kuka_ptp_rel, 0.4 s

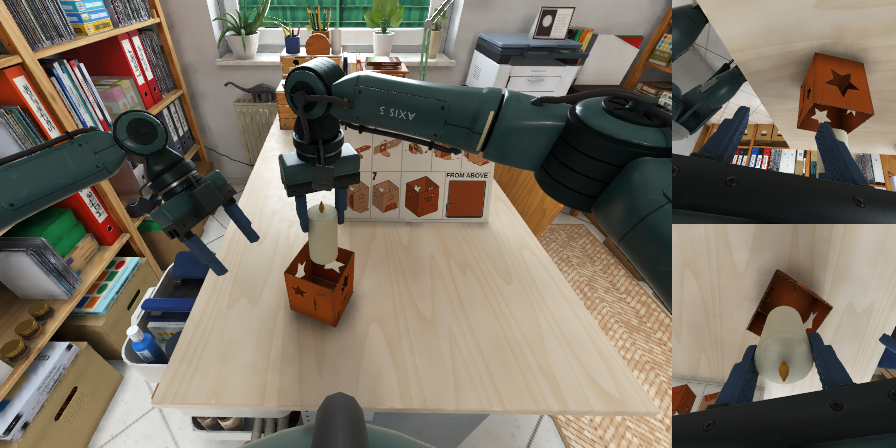R joints 96 5 -90 71 -84 93 46, 497 29 227, -1 -1 -100, -34 94 0, 51. L joints 76 50 -74 92 115 -86 106, 450 168 199, -24 -52 -82, 91 -42 0, 70. Torso joints 354. Base. Camera 114 1 550, 76 1 -66, 1 -100 0

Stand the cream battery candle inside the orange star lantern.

R: PTP_REL {A1 -0.15, A2 -1.09, A3 -0.10, A4 -1.03, A5 -0.11, A6 -0.14, A7 0.05}
R: GRIP(41.0)
L: PTP_REL {A1 -0.02, A2 0.04, A3 0.01, A4 -0.01, A5 0.02, A6 0.00, A7 -0.05}
